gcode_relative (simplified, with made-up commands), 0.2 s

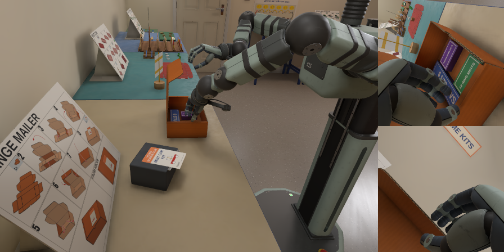R 560 -103 1053, 72 19 -66, 65 14 75, 20, tips 13 24 104, 18 56 105, 3 57 106, -11 56 102. L 570 39 890, 27 -9 -96, 1 100 -9, 14, tips 14 -27 103, 18 -54 104, 4 -54 104, -10 -54 102. Base. Camera 649 845 1318, -7 -86 -50, -100 6 4

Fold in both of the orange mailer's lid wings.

T1 G91 G1 X-7.6 Y-24.4 Z-0.6 A4.3 B4.3 C0.5 S26.3
T1 M100 (thumb) -0.1 -1.0 0.0
T1 M100 (index) -0.2 1.2 0.0
T1 M100 (middle) 0.0 1.8 -0.1
T1 M100 (ring) 0.0 1.1 0.2
T2 G91 G1 X0.4 Y2.6 Z15.1 A-1.7 B1.6 C2.3 S24.8
T2 M100 (thumb) -0.7 4.3 1.2
T2 M100 (index) 0.0 -3.3 0.5
T2 M100 (middle) 0.1 -3.2 0.5
T2 M100 (ring) 0.0 -3.4 0.0
